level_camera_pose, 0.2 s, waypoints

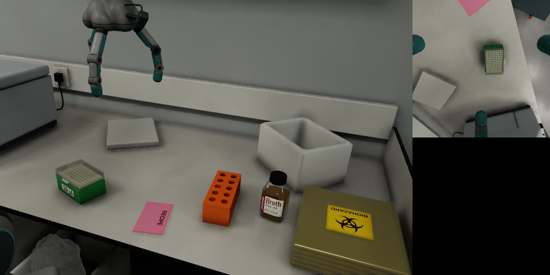R -198 207 768, -2 100 4, -96 0 -29, 163, tips 0 -91 179, 79 45 179, -79 45 179. Camera 569, 1 42 91, 100 -3 0
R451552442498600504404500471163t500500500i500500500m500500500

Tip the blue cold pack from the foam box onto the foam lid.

R464555444499600507401500483145t500505500i489494500m511494500
